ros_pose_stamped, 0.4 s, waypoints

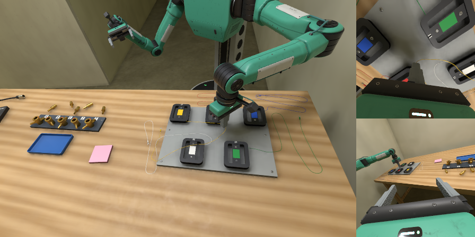R 576 -229 185, 39 91 -16, 90 -41 -14, 110. L 621 482 51, 1 -1 -100, 98 -19 1, 0. Camera 1004 724 586, -40 -55 -74, -71 70 -13
right_pose: {position: {x: 0.5756, y: -0.2293, z: 0.1849}, orientation: {x: -0.664, y: -0.371, z: -0.515, w: 0.397}}
right_gripper: {position: 0.1100}
left_pose: {position: {x: 0.6206, y: 0.4824, z: 0.0505}, orientation: {x: 0.771, y: 0.637, z: 0.001, w: 0.007}}
left_gripper: {position: 0.0000}

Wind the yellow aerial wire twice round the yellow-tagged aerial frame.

right_pose: {position: {x: 0.5753, y: -0.2294, z: 0.1852}, orientation: {x: -0.663, y: -0.371, z: -0.515, w: 0.396}}
left_pose: {position: {x: 0.5769, y: 0.4571, z: 0.0534}, orientation: {x: 0.713, y: 0.701, z: -0.001, w: -0.002}}
left_gripper: {position: 0.0010}
